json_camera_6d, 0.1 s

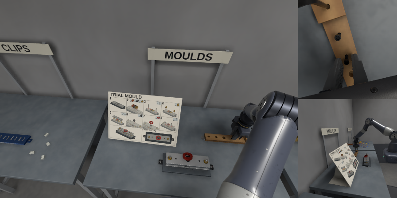R 508 221 844, 0 72 69, -10 69 -72, 19. Base. Camera 796, 0 -72 -69
{"arm": {"position": [0.508, 0.221, 0.844], "rotation": [0.995, 0.073, -0.070, -0.101, 0.690, -0.717], "gripper": 0.019}, "base": [0.000, 0.000, 0.000]}

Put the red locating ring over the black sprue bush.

{"arm": {"position": [0.508, 0.221, 0.844], "rotation": [0.995, 0.072, -0.070, -0.101, 0.691, -0.716], "gripper": 0.024}, "base": [0.000, 0.000, 0.000]}
